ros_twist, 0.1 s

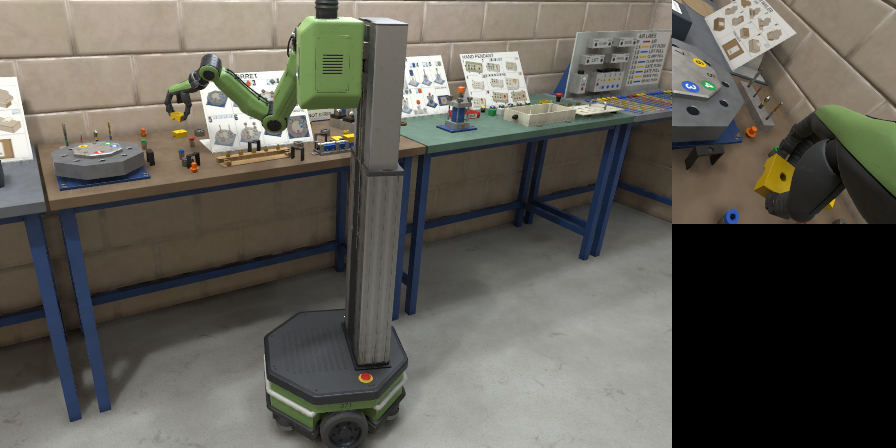R 511 -349 1028, 14 -20 -97, 85 -49 22, 34, tips 15 22 124, 24 71 125, 7 71 125, -10 42 56. Base. Camera 293 1604 1472, -16 -90 -41, -99 16 3

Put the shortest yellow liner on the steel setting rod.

twist: {linear: {x: -0.092, y: 0.055, z: -0.043}, angular: {x: 0.07, y: 0.09, z: 0.00}}
gripper: {position: 0.020}
thumb: {thumb_x: 0.000, thumb_y: 0.000, thumb_z: 0.000}
index: {index_x: 0.000, index_y: 0.000, index_z: 0.000}
middle: {middle_x: 0.000, middle_y: 0.000, middle_z: 0.000}
ring: {ring_x: 0.000, ring_y: 0.000, ring_z: 0.000}
cmd_vel: {linear: {x: 0.000, y: 0.000}, angular: {z: 0.00}}
